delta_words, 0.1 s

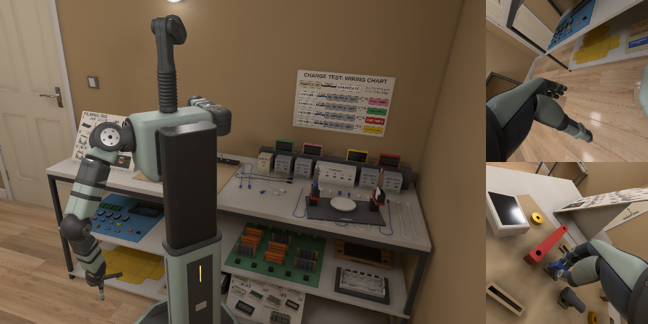R -404 795 1778, -1 100 0, -95 -1 31, 7, tips 13 30 104, 20 49 105, 5 49 105, -8 34 49. L -566 1092 1106, 1 100 2, 56 1 -83, 81, tips 13 10 103, 18 -89 104, 3 -90 105, -11 -90 102. Base. Camera 1620, 1 40 92, 100 -3 0

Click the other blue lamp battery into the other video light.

R up 11 away 1 close 7t502519492i498490496m500491496r500501499 L right 0t500500500
